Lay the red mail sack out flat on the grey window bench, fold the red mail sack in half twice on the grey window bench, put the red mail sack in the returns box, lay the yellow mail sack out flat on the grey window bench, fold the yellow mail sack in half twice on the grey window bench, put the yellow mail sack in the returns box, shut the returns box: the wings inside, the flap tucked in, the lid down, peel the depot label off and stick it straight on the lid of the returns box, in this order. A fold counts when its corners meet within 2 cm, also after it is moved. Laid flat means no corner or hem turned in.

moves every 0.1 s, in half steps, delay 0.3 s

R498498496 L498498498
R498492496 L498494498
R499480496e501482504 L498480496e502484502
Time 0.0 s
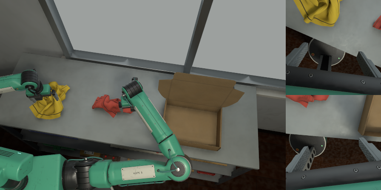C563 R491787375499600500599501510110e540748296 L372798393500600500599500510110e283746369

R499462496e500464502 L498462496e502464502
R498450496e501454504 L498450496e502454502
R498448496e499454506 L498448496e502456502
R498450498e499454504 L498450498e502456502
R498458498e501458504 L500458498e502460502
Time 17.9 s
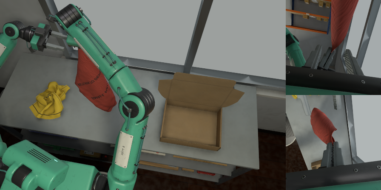C563 R439707417495596527517474595003e499684334 L420710419596521483517500599051e308751380

L522496497
L542494497500500498500
L562496494
L570498493
L565500489
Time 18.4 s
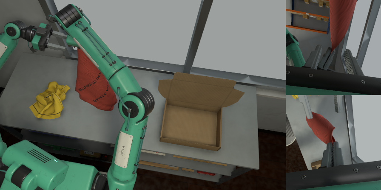C563 R438707417495596527517474595003e499684334 L424710419596521483517500599051e311751382

L553504487500500500489e532492512
L531504488
L511500491502498500472
hold
L501500494500500500500
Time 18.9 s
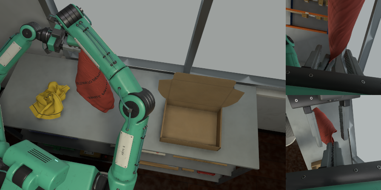C563 R439707417495596527517474595003e499684334 L439711417596521483517500598040e320749385

L501500494
L501500496500500500488
L501498496
hold
hold
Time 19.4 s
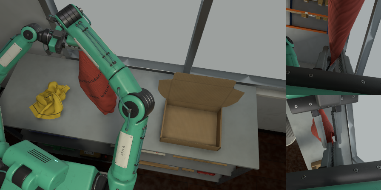C563 R439707417495596527517474595003e499684334 L439711417597520484517500599011e319749385

L499504496
L499512496
R501498496 L496532499
L490556499
L484576500
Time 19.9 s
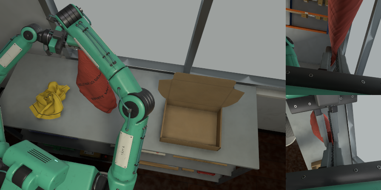C563 R439707417495596527517474595003e499684334 L439712416597520484517500599011e319750385

L484582500
L482584500e474550487
L482584500e474546485
L480588501
L480588501
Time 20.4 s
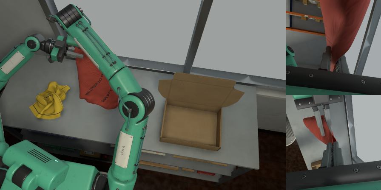C563 R439707417495596527517474595003e499684334 L435732417597520484517500599011e312763382

L478588503
L476588503
L478580501
L482572500
L484566500e488530483
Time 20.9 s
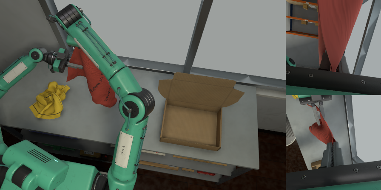C563 R439707417495596527517474595003e499684334 L428757419597520484517500599011e304777376

L484566500
L486556500
L490542499
L496526499
hold
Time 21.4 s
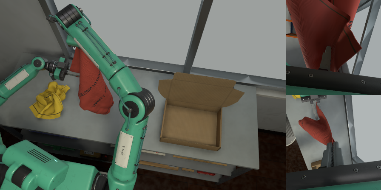C563 R439707417495596527517474595003e499683334 L423775419597520483517500599011e300786371

hold
L501498496500500500494
L501498496500500500494
hold
hold
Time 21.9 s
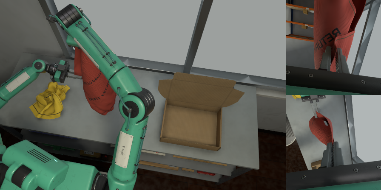C563 R439707417495596527517474595003e499683334 L422779419597520483517500599008e300788370

hold
hold
hold
L502498498
hold
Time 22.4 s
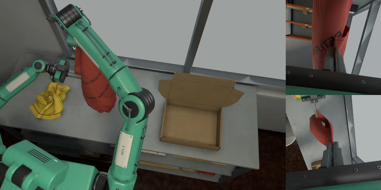C563 R439707417495596527517474595003e499683334 L422779419597520483517500599002e300788370

hold
hold
hold
hold
hold
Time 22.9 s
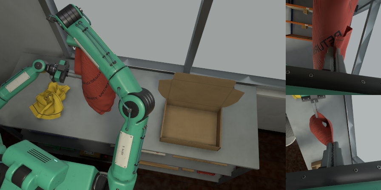C563 R439707417495596527517474595003e499683334 L422779419597520483517500599002e300788370

hold
hold
hold
hold
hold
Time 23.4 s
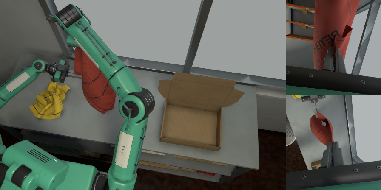C563 R439707417495596527517474595003e499683334 L422779419597520483517500599002e300788370

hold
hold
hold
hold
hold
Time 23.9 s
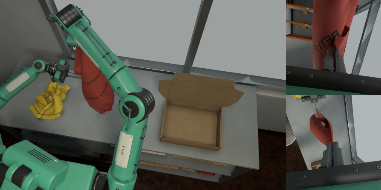C563 R439707417495596527517474595003e499683334 L422779419597520483517500599002e300788370

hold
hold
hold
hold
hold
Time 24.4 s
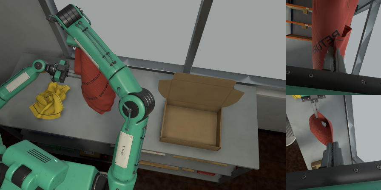C563 R439707417495596527517474595003e499683334 L422779419597520483517500599002e300788370

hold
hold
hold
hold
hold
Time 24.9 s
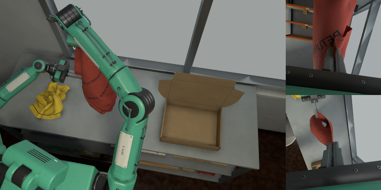C563 R439707417495596527517474595003e499683334 L422779419597520483517500599002e300788370

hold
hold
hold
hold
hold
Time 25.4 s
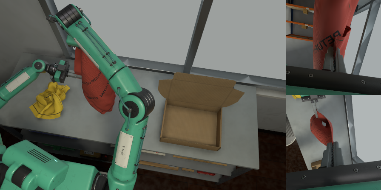C563 R439707417495596527517474595003e499683334 L422779419597520483517500599002e300788370

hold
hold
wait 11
R508500499502500500500 L500494502502498504500
R514500502504500499500 L497490506505496507500
R525500507506500499500 L491484511510494513500
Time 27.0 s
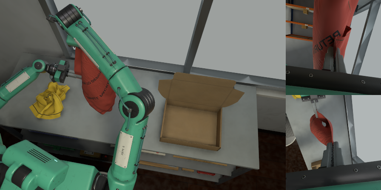C563 R439707417495596527517474595003e499683334 L422779419597520483517500599002e300788370

R532502512508500497500 L488480518514492518500
R541504519510500497500 L486474530517490524500
R548506530514502496500 L483468543522488527500
R556510543516502496500e521510503 L483464555524486531500
R563512552515502494500e519514506 L482458565527482537500
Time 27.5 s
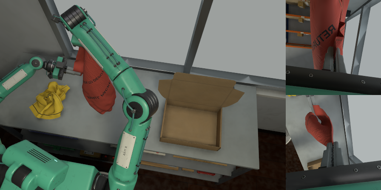C563 R445708420497595533517468593003e504684333 L419775425593535492511491599002e298778372

R563512562517502494500e514520514 L485452574527482539500
R564514570518502496500e511524523 L489450584529482537500
R563516581518502496500e504528530 L492452592529482537500
R559518585517502494500e495532537 L494450596527482537500
R556518586517500494500e489536540 L499448597527482537500
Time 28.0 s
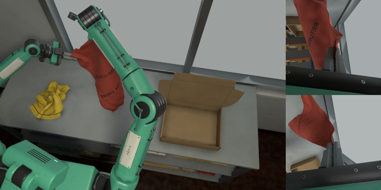C563 R461712436502589546516454587003e509688335 L415764444577561518503469595002e304758378

R552518586517500494500e485538542 L500448595529482535500
R549520582517502494500e481540543 L501448589527484535500
R544520577516502496500e479542543 L503448584526484533500
R541522569516502496500e479542541 L506450578526484533500
R539520564515502494500e479542537 L505452570524484531500
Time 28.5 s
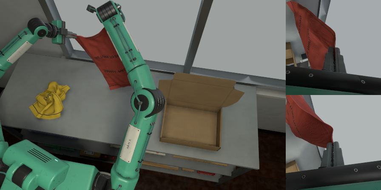C563 R476717461507581559514441579003e507697344 L413750471549575545503447585002e323739385

R531520554513502494500e476540533 L506456558522486527500
R524516543512502496500 L504462546519490524500
R518512532510500497500 L503468536515492520500
R513510524510500497500 L504474528512492515500
R510508517 L502482518509494511500
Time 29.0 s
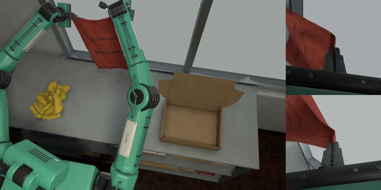C563 R485724478511573568513432572003e503706352 L414738490521573565509432573002e345727386

R507504509504500499500 L501490510507498507500
R502500502 L499494504
hold
R499498494
hold
